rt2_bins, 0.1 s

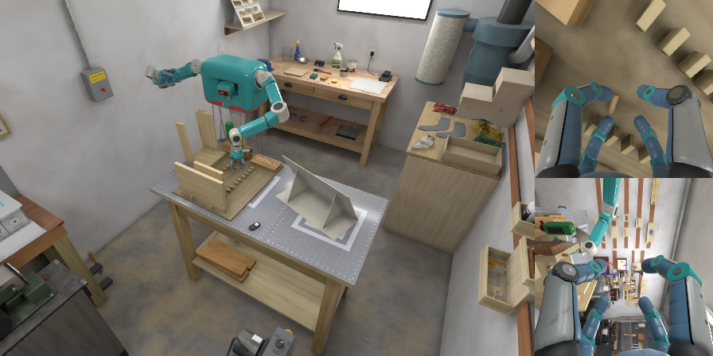R 351 -192 1409, 0 100 0, 71 0 71, 56, tips 0 -34 123, 35 0 123, 0 35 123, -35 0 123. L 464 322 1001, 0 0 -100, 12 99 0, 42, tips 0 29 122, 26 0 122, 0 -27 122, -26 0 122. Base. Camera 1657 1228 2123, -67 -39 -63, -50 86 0

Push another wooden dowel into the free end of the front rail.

0 128 128 128 128 128 128 143 128 128 128 128 128 128 128 128 128 128 128 128 126 128 128 128 128 115 173 128 128 128 127 128 127 128 128 128 129 128 127 128 128 128
